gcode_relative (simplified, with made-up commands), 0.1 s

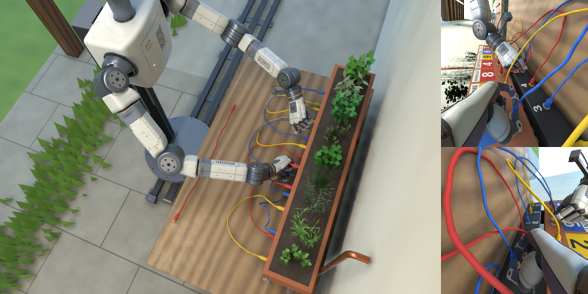R 719 -197 31, 66 -3 -75, 4 100 0, 3, tips 17 33 108, 18 56 109, 6 45 62, -10 43 55, -22 42 51. L 741 -20 131, 72 -6 -69, 8 100 0, 1, tips 18 -34 106, 25 -56 108, 6 -45 62, -10 -43 56, -22 -42 50. Base. Camera 746 -736 1422, -23 37 -90, 94 32 -10

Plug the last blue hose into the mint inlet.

T1 G91 G1 X1.1 Y0.0 Z0.1 A0.0 B0.0 C0.0 S0.0
T2 G91 G1 X0.0 Y0.0 Z0.0 A0.0 B0.0 C0.0 S0.0
